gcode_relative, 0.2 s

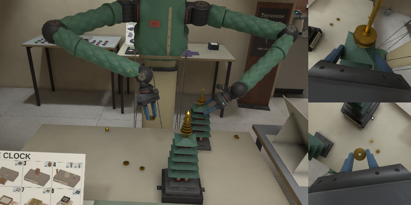R 711 -36 272, 19 20 -96, 73 -68 0, 37. L 535 257 237, -2 -81 -58, -100 3 0, 92. Base. Camera 1816 -12 889, -90 -1 -44, -2 100 3

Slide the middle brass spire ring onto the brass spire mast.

T1 G91 G1 X-28.9 Y44.2 Z23.9 A-0.2 B0.0 C4.8 S26.2
T2 G91 G1 X0.0 Y0.0 Z0.0 A0.0 B0.0 C0.0 S86.9
